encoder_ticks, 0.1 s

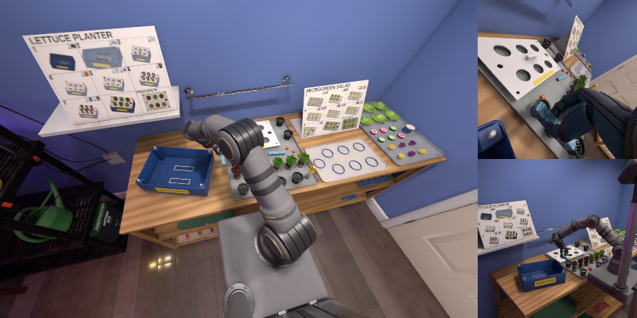R joints -22 45 7 83 -38 74 133, 498 116 890, -1 3 -100, 3 -100 -3, 15, tips 13 26 104, 20 53 105, 5 53 105. Torso joints 560. Base. Head -13 55. Camera 10 143 1522, 56 -13 -82, -23 -97 0
1800,2557,2128,2992,1621,2892,3565,15,13,26,104,20,53,105,5,53,105,560,0,0,2048,1897,2671

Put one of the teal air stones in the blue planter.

1757,2551,2146,3006,1582,2859,3526,0,15,43,98,18,44,102,4,45,102,560,0,0,2048,1898,2671
